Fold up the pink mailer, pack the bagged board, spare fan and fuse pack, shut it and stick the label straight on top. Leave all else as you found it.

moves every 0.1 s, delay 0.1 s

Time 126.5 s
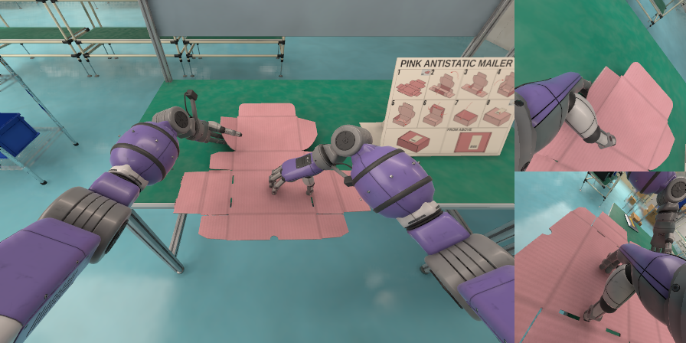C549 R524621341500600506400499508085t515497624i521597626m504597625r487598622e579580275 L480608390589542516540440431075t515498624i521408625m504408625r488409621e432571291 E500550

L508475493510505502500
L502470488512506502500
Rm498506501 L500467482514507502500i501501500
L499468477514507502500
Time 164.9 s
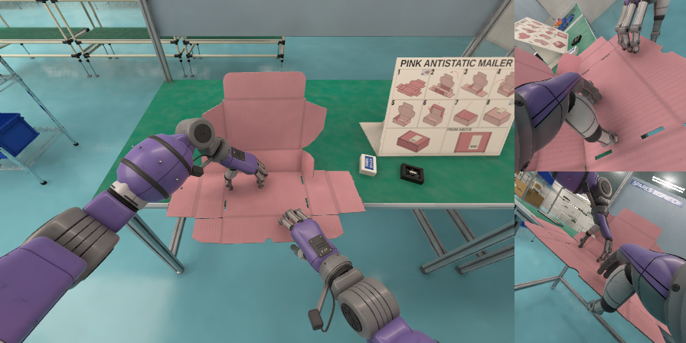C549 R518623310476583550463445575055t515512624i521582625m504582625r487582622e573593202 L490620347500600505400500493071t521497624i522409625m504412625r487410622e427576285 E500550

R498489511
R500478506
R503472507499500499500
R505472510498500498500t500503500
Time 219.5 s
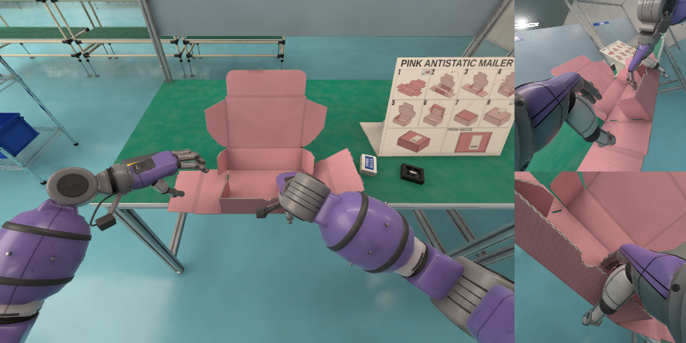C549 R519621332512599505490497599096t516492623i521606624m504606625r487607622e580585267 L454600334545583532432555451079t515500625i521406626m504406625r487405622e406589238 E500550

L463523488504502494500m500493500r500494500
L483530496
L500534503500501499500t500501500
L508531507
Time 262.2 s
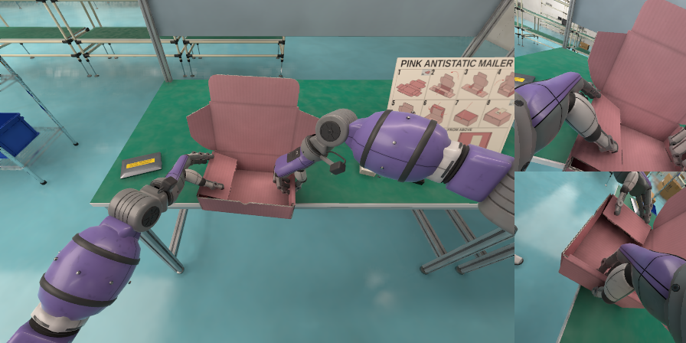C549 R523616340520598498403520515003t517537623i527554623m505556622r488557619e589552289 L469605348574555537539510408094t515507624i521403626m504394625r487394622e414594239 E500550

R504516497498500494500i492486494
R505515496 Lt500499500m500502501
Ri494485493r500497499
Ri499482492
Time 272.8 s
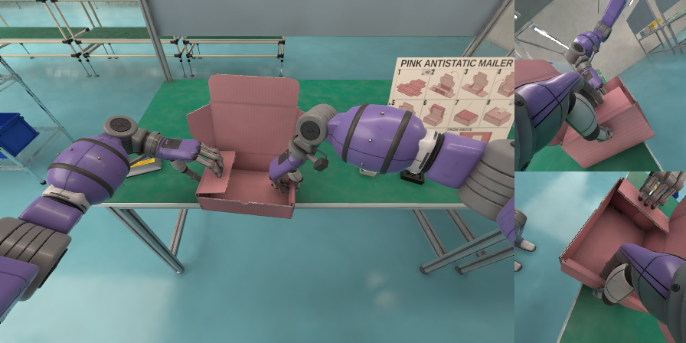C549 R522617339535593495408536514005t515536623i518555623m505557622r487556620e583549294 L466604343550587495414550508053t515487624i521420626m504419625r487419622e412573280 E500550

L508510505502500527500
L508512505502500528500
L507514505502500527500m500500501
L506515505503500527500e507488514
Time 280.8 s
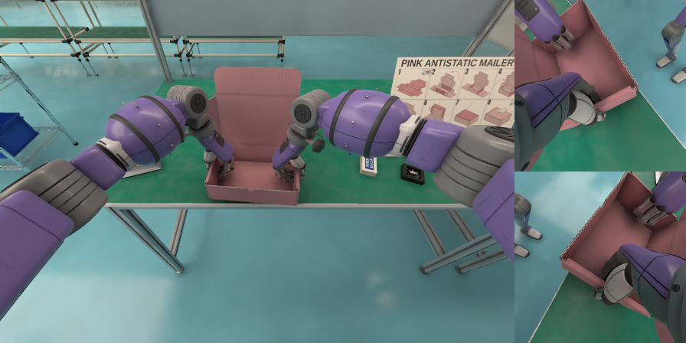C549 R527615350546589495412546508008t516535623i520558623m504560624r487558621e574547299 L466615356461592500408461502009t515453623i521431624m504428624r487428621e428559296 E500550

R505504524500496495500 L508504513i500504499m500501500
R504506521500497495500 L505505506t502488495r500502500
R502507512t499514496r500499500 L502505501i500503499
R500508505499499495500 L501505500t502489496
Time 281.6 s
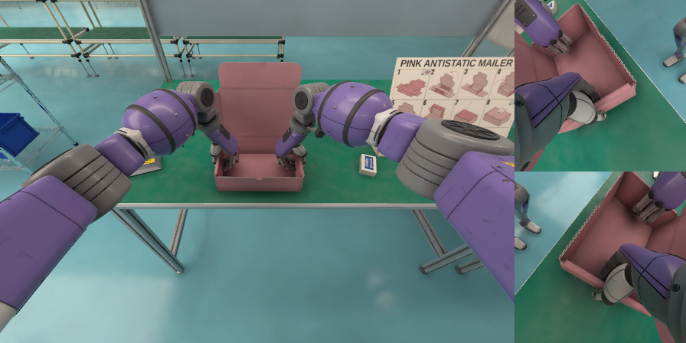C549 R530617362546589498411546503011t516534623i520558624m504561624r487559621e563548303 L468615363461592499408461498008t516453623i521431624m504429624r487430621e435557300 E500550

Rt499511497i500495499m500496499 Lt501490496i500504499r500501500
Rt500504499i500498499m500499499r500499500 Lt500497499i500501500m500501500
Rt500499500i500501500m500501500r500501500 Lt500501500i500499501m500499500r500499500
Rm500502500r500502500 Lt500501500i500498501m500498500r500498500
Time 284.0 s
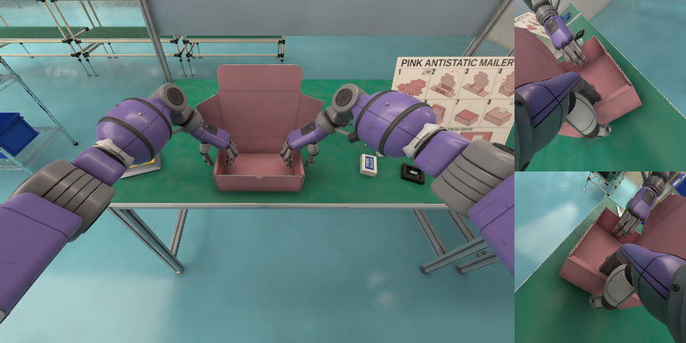C549 R531613361501600500400502505036t515521624i521573625m504572625r487573621e576552296 L470613362498600500400498499036t515479624i521428625m504427625r488427621e428561296 E500550

L500500500500500497500
hold
hold
hold
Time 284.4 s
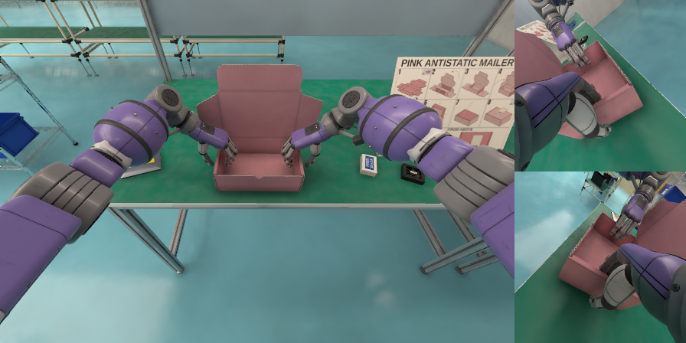C549 R531613361496600500400496506036t515521624i521573625m504572625r487573621e578554295 L470613362503600500400503499036t515479624i521428625m504427625r488427621e428562295 E500550

hold
L501500499e496498499
L501500498
hold
hold
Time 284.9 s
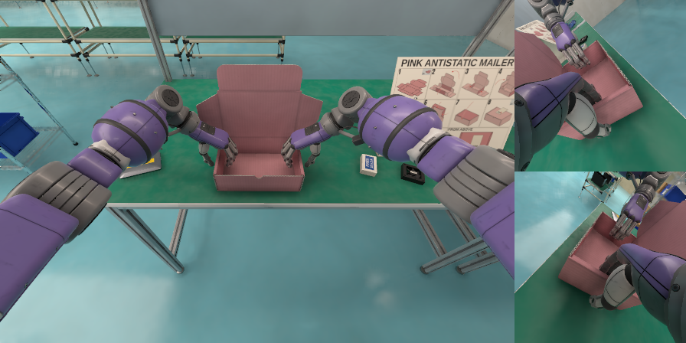C549 R531613361496600500400496506036t515521624i521573625m504572625r487573621e578554295 L470613362503600500400503499036t515479624i521428625m504427625r488427621e427561295 E500550

hold
R500487500 L500486500
R500473500 L500472500
R500464500 L500463500
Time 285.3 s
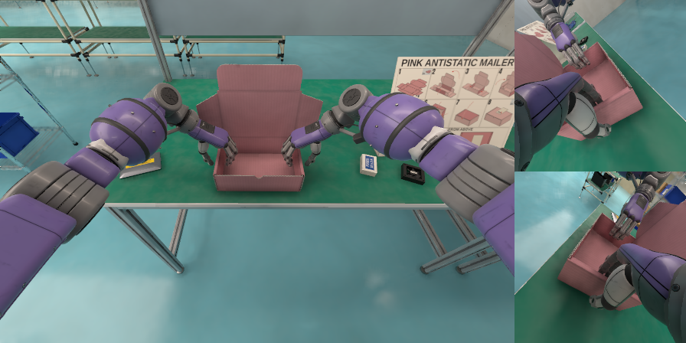C549 R531609361496600500400496506036t515521624i521573625m504572625r487573621e578553294 L470609362503600500400503499036t515479624i521428625m504427625r488427621e426561295 E500550

R501465500e509483502 L500466499
R500465500e507482502 L500466501
R500468500e506484502 L500469501
R500479500 L500479500
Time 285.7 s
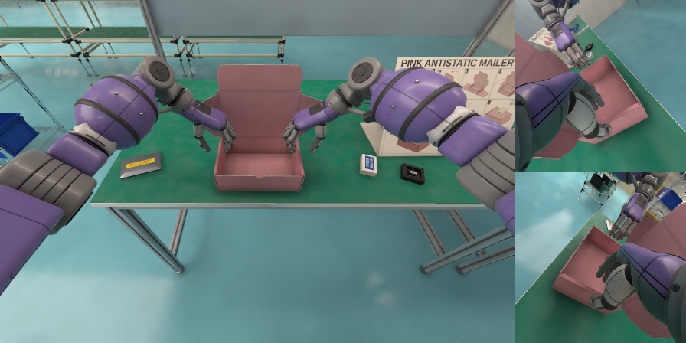C549 R531595361497600500400497506036t515521624i521573625m504572625r487573621e582547295 L470595362503600500400503499036t515479624i521428625m504427625r488427621e423557296 E500550

L500493499
hold
hold
hold
R499500500e497507499
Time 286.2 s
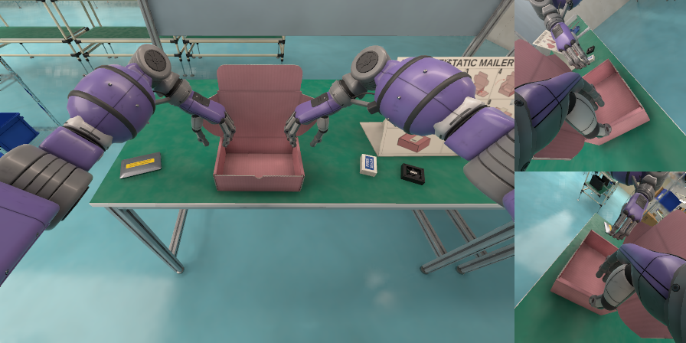C549 R531592361496600500400496506036t515521624i521573625m504572625r487573621e583544295 L470591362503600500400503499036t515479624i521428625m504427625r488427621e423555297 E500550

Re494514499
R500500500500499500500e492517498
Re491517498
R500500500500500500500e490517498
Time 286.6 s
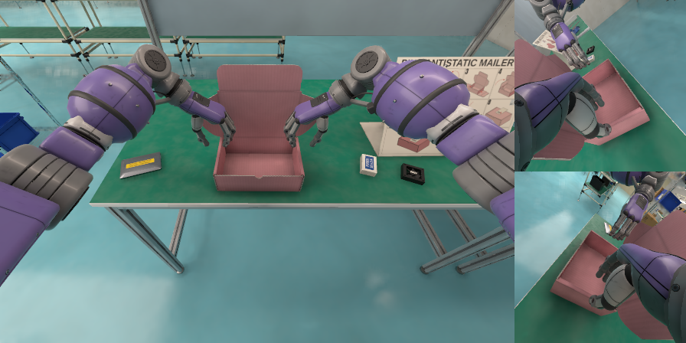C549 R531592361496600500400496505036t515521624i521573625m504572625r487573621e581549295 L470592362503600500400503499036t515479624i521428625m504427625r488427621e423555297 E500550

Re489517498
Re488516499
hold
hold
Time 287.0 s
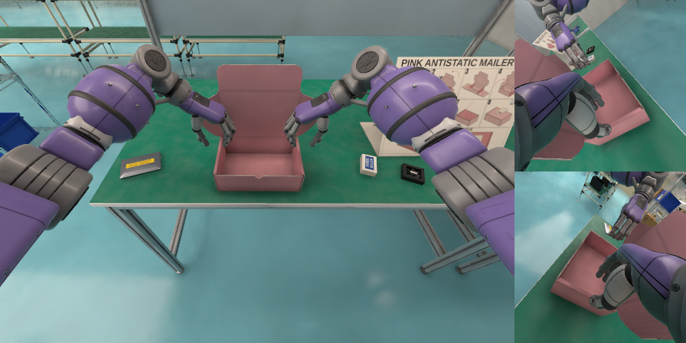C549 R531591361496600500400496505036t515521624i521573625m504572625r487573621e577555294 L470591362503600500400503499036t515479624i521428625m504427625r488427621e423555297 E500550

hold
R501500500
hold
R502500500500501500500t500498500i500502500m500503500r500503500 L499500499500499500500t500503500i500496500m500497500r500497500
R511500500500507500500t500492500i500508500m500509500r500508500 L491500494500493500500t500509500i500491500m500491500r500491500
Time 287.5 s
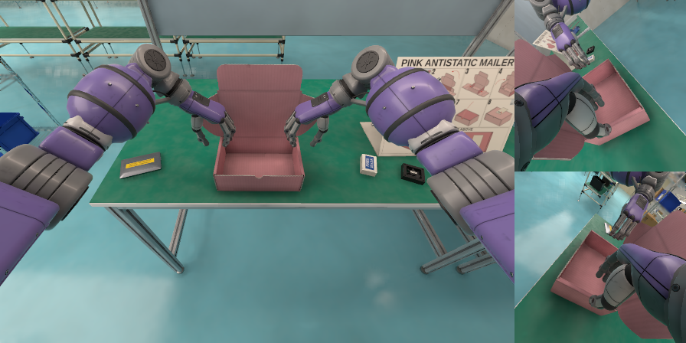C549 R531591361496600500400496505036t515521624i521573625m504572625r487573621e576556294 L470591362503600500400503499036t515479624i521428625m504427625r488427621e423555297 E500550

R524501499500515500500t500487500i500513500m500514500r500513500 L481501486500485500500t500514500i500486500m500486500r500486500
R536501499499523500500t500483500i500516500m500516500r500516500 L472502480500478500500t500517500i500484500m500484500r500483500
R543501498499527500500t500482500i500517500m500517500r500517500 L468501477500474500500t500518500i500483500m500483500r500484500
R546501499499529500500t500485500i499513500m500514500r500514500 L466501482500472500500t500518500i500484500m500483500r500483500
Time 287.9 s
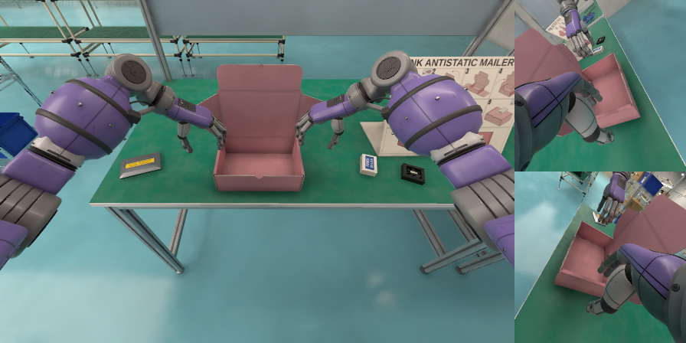C549 R542592361496600500404497529068t515506624i522589626m504588625r487589621e584558289 L462592356502600501403502475069t515495624i521411625m504411625r488410622e412559289 E500550

R546501499499529499500m500508500 L466502488500472500500t500514499i500489500m500486500r500489500
R546501499499530499500t500497500 L466502497499472500500i500493499r500492500
R546501499500529499500i500501500 L466502504499472500500i500497499m500496500r500496500
R546502499500529500500 L466501509500472500500r500497500
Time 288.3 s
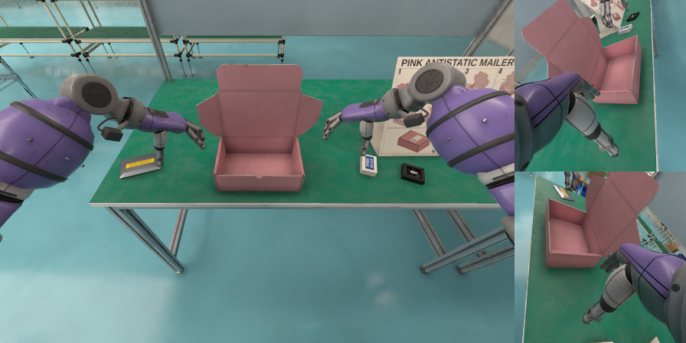C549 R561592360497600500425498566090t515494624i521599626m504599625r487600621e596560278 L448592352502600501421502439096t515512623i521396625m504395625r488395622e398562275 E500550

R546502499500529500500 L465501513500472500500e488494488
R546501499499529499500 L466502514500472500500
R546501499499529499500 L466502515500471500500
R545502499499529500500 L466502514500472501500
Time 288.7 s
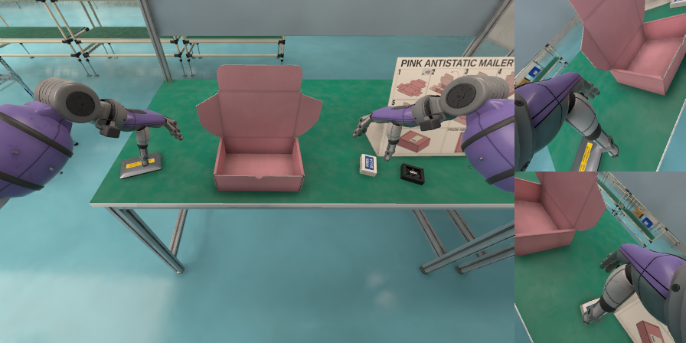C549 R580593360498600500458499591090t515494624i521600626m504599625r487600621e605559268 L433593358502600502451502413096t515512623i521395624m504394626r488393622e392560270 E500550

R546502499499530499500 L465501515500471501500
R546501499499529499500 L466502514500472501500
R547501499500530499500 L466502515500471500500
R545501499500529499500 L467502515500472501500
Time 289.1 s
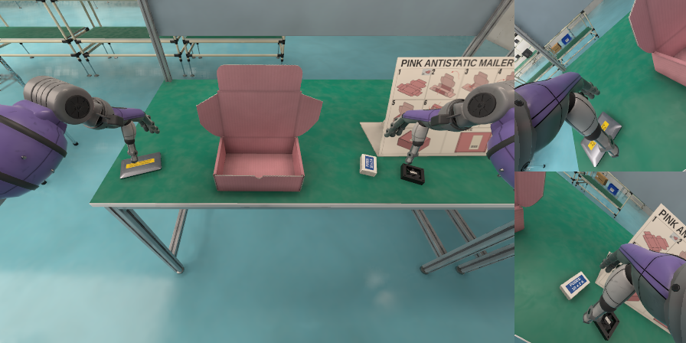C549 R599593359499600500499500600090t515494624i521600626m504599625r487600621e609557263 L419594364500600502490502401096t515512623i521395624m504394626r488393622e392560269 E500550

R545501499499529499500 L467501515500472501500
R539501499499525499500 L471501512500476501500
R532501500500520499500 L476501510500480501500
R518501500500511499500 L487501506500489501500
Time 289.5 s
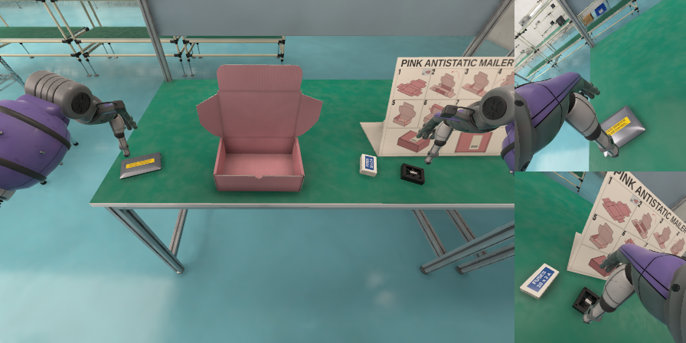C549 R616594358499600499536501593090t515494624i521600626m504599625r487600621e610556261 L406594369500600501526501404096t515512623i521395624m504394626r488393622e395560272 E500550

R507500500500505500500 L495500502
hold
L500501499500500500500
hold
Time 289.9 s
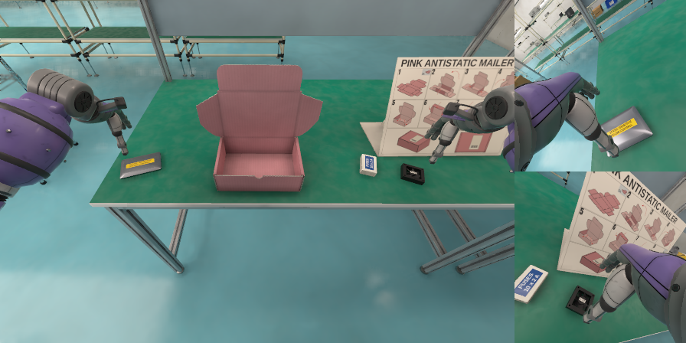C549 R619594359499600500543501590090t515494624i521600626m504599625r487600621e610556262 L404594370499600501533502405096t515512623i521395624m504394626r488393622e396560274 E500550

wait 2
Li501500500r500506501
Lm501500500r500534498
Li502499500m502500500r501562473
Lr502555452
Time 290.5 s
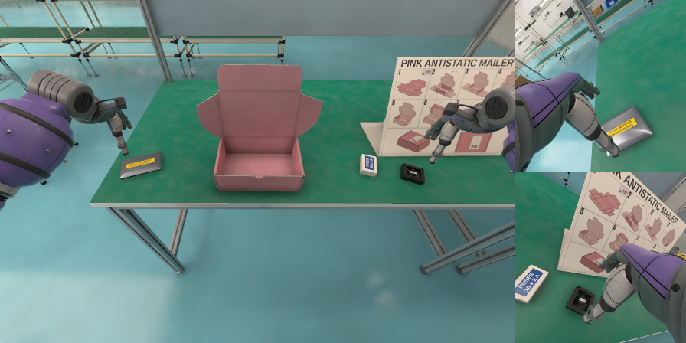C549 R619594359499600500543501590090t515494624i521600626m504599625r487600621e610556262 L404594370499600501533502406096t515512623i522395624m504394626r488405623e396560274 E500550

Lr501528450
Lr501506471
hold
Lr500500497
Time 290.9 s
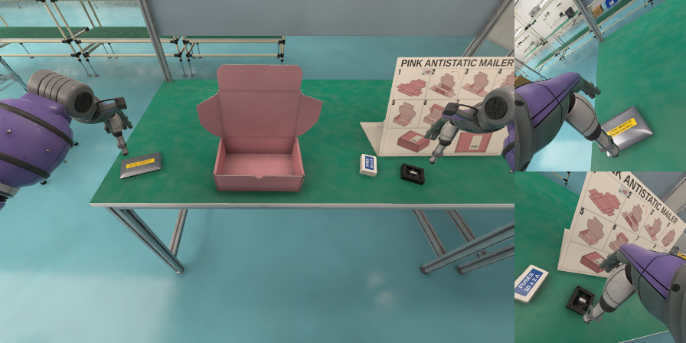C549 R619594359499600500543501590090t515494624i521600626m504599625r487600621e610556262 L404594370499600501533502406096t515512623i523395624m506394626r490460570e396560274 E500550

R500505500 L500505500
R501516500 L499516500
R501528500 L498528500500499500500
R501536500 L498535500
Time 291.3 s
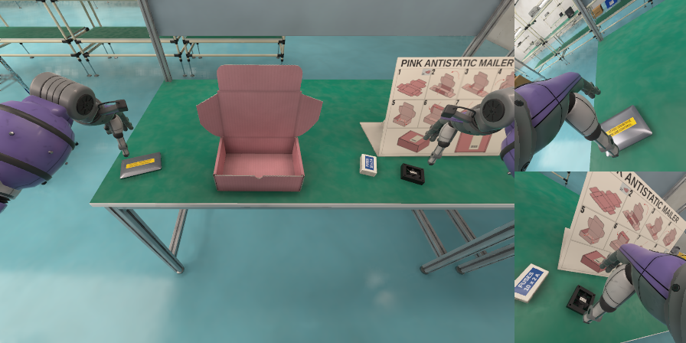C549 R619596359499600500543501590090t515494624i521600626m504599625r487600621e609557262 L404597370499600501533502406096t515512623i523395624m506394626r490460567e396561274 E500550

R500537501 L498536500
R500534500 L498534500
R500528500 L499528500
R500526500 L500526499
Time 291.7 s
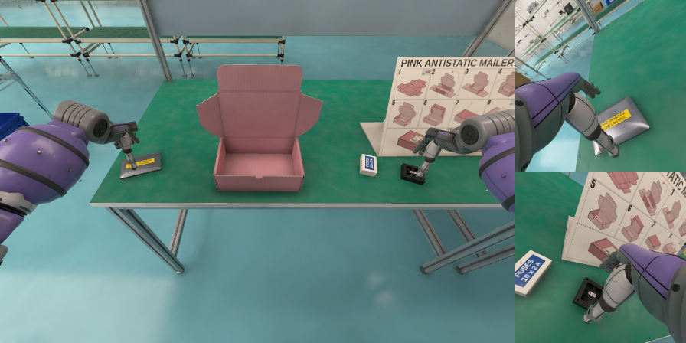C549 R619610359499600500543501590090t515494624i521600626m504599625r487600621e607562262 L403611370499600501534501406096t515512623i523395624m506394626r490460567e398566272 E500550

R500522500 L500521500e503504499
R500518500 L500517500
R500512499 L499512500
R500506500 L501507499
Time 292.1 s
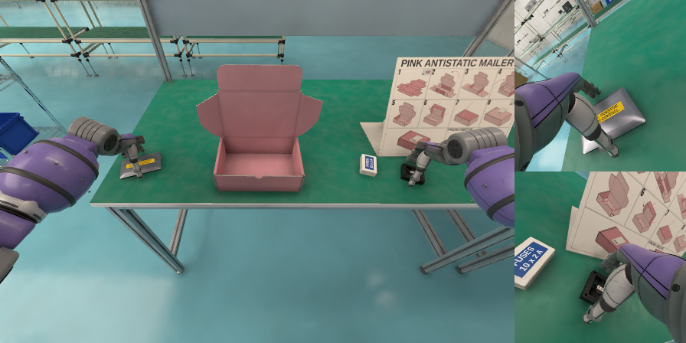C549 R620620359499600500543501590090t515494624i521600626m504599625r487600621e604565262 L403620370499600501534502406096t515512623i523395624m506394626r490460567e400568272 E500550

L500503499
R500502500
hold
Rt500505500i500496500m500494500r500494500 Lt500491501i501505501m501506500
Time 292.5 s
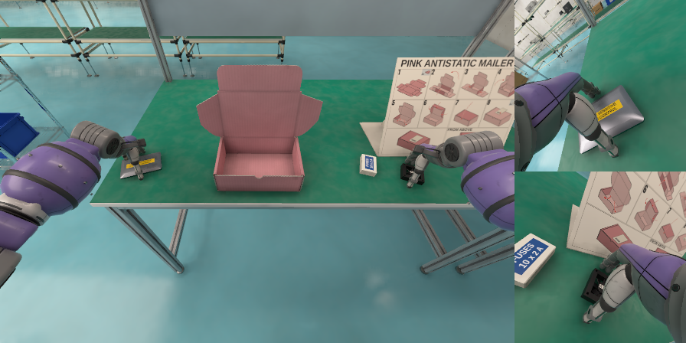C549 R620621359500600500543500590090t515494624i521600626m504599625r487600621e604566262 L403621370499600502533502406096t515512623i523395624m506393625r490460567e400569272 E500550

hold
Rt500504500i500497500r500494500 Lt500491501i500504500
Rt500504500i500497500m500494501r500494500 Lt500492501m500506500
Rt500505500i500497500m500494501r500494500 Lt500492501m500506501
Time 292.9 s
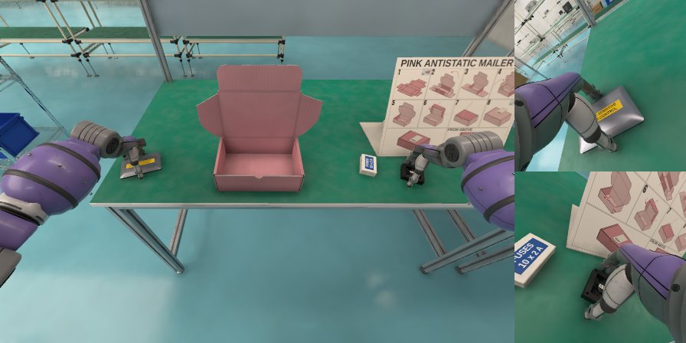C549 R620621359500600500543500590081t515499624i521595626m504596625r487593621e604566262 L403621370499600502533502406090t515505624i523403627m507398625r490460567e400569272 E500550

Ri500497500r500494500 Lm500506500
Rt500504500i500497500m500495500r500495500 Lt500493500m500506500
Rt500504500i500497500m500495500r500495500 Lt500493500
Rt500504500i500497500m500495500r500495500 Lt500492501i501492498m500506501
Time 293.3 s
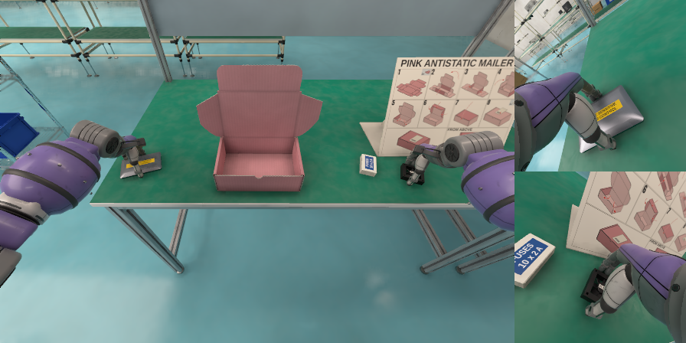C549 R620621359500600500543500590072t515504624i521591626m504592625r487586621e604566262 L403621370499600502533502406083t515502624i523404627m507405625r490460567e400569272 E500550

Rt500505500i500497500m500495501r500495500 Lt500494501i500494498m500502500
Rt500505500i500497500m500495501r500495500 Lt501487501i500499500m500506500r500500497
Ri500497500m500495500r500495500 Lt501478501i500506502m499510500
Rt500499500i500497500r501500500 Lt501475500i500506501m499511499r500500497
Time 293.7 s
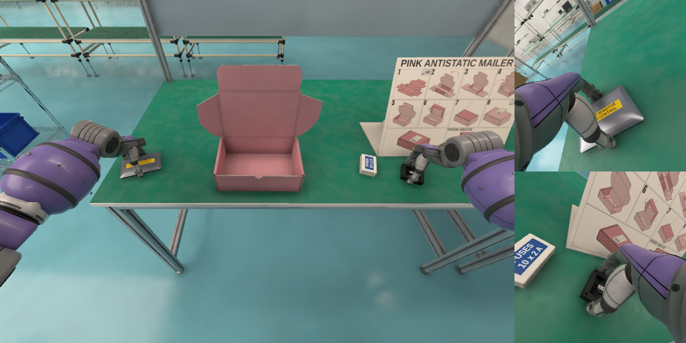C549 R620621359500600500543500590065t515509624i521588626m504589625r487580621e604566262 L403621370499600501533502406082t515501624i523402627m507406625r490460565e400569272 E500550

Ri500497500m500495500r500501500 Lm500511500r500500497
Ri500496500m500495500 Lm500512500
Rm500495500 Lr500500497
Ri500496500m500495500 Lr500499497
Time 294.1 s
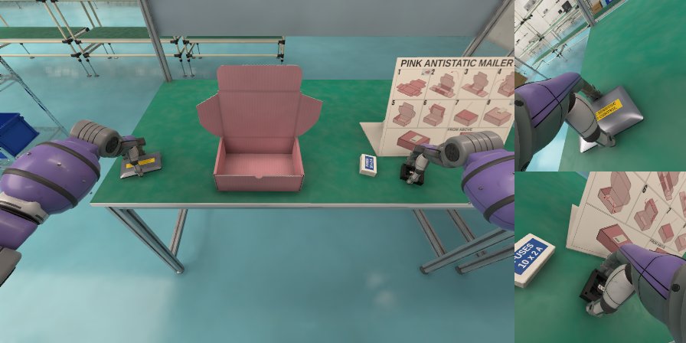C549 R620621359500600500543500590061t515508624i521585626m504583625r487581621e604566262 L403621370499600501533501406079t515499624i523405627m506406625r490460562e400569272 E500550

Ri500496500m500495500 Lm500512499
Rm500495500 Lr500499497
Ri501495500m500501500
hold
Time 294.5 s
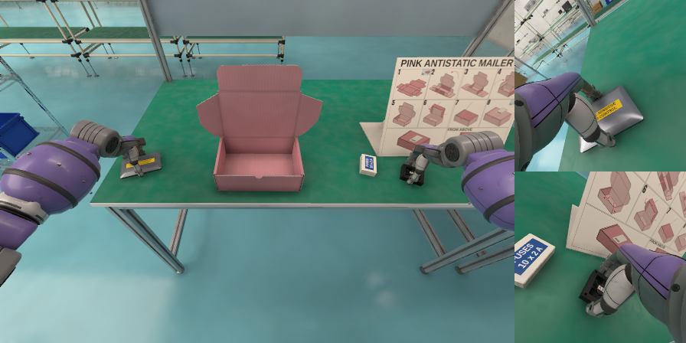C549 R620621359500600500543500590059t515506624i520583626m504579625r487581621e604566262 L403621370499600501533502406079t515499624i523405627m506406625r490458558e400569272 E500550

Ri500495500 Lr500499498
Ri500495500
hold
Rt500502500i500499500
Rt500509500i500496500m500498500r500499500
Rt501517499i500492499m500496500r500498500
Rt501521498i500488498m500494499r500497500
Ri499487498
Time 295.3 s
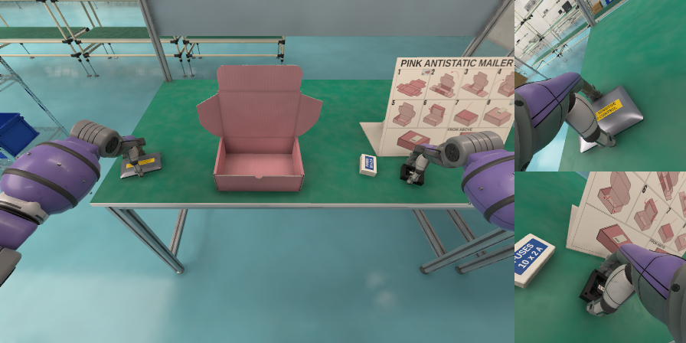C549 R620621359500600500543500590056t515510624i521581626m504581625r487580622e604566262 L403621370499600501533502406079t515499624i523405627m506406625r490457555e400569272 E500550

Rt501521498i499485498m500492499r501497500
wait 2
R499497500t501521497r500497500 L499497500
R499490500 L499489500
R500478501 L500472501
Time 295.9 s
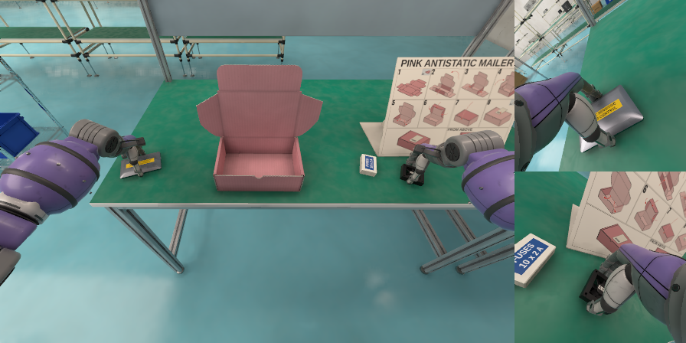C549 R619620358500600500543500590055t515509624i521579625m504579625r488579622e604566262 L403620370499600501533501406078t515499624i523405627m506406625r490457555e400568272 E500550

R500469500 L502457500
R496463499 L510449498500501500500t501485497i500507498m500509499
R490461498499499500500 L521450495499502500500t501488497i500508498m500510499
R487468498500498500500 L529467493499503500500t499502501i501489497m500502501r500502511
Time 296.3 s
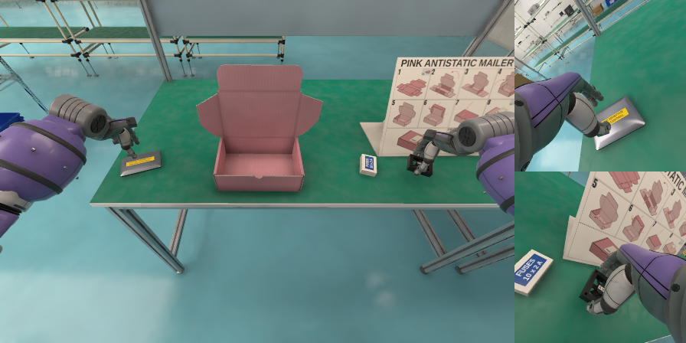C549 R618607359500600500543500590055t515509624i521579625m504579625r487578622e607562261 L406603369499600502533502406040t516473623i523415628m506421624r490457555e397564272 E500550

R492484499500498500500 L519488495t499504502i501490498m500503501
L507500498500501500500t499504502i501496498m500503501
Lt500499500i500501499
R500501500 Lt500497500i500504500m500504500
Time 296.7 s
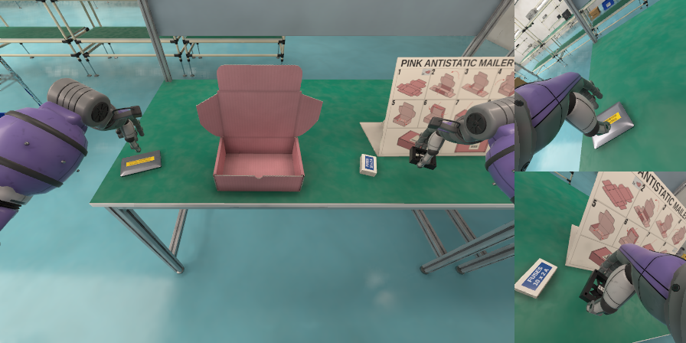C549 R616601358500600500541500591055t515509624i521579625m504579625r487578622e608560261 L412597368499600502531502405042t515475624i524409625m506426625r490459566e397563273 E500550

R500500500 L500500500t500497500i500506500m500504500
Li500505500m500504500
Lt500498500i500505500m500504500
Lt500498500i500505500m500504500
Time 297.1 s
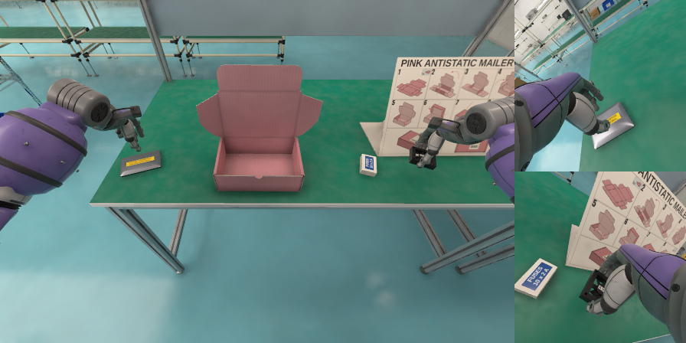C549 R616601358500600500541500591055t515509624i521579625m504579625r487578622e608560261 L412597368499600502531502405034t515471624i524414625m506431625r490459566e397563273 E500550

Lt500497500i500505500m500504500
Li500505500m500504500
Lt500498500i500505500m500504500
Lt500498500i500505500m500504500
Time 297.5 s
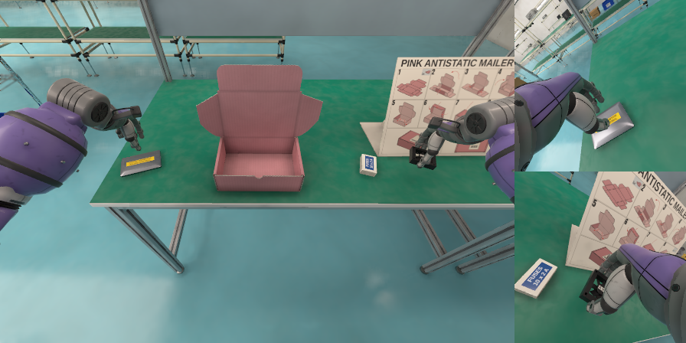C549 R616601358500600500541500591055t515509624i521579625m504579625r487578622e608560261 L412597368499600502531502405026t515469624i524420625m506436625r490459566e397563273 E500550

Lt499497500i500505500m500504500
Lt499497500i500505500m500504500
Lt500497500i500505500m500504500
Lt500497500i500505500m500504500
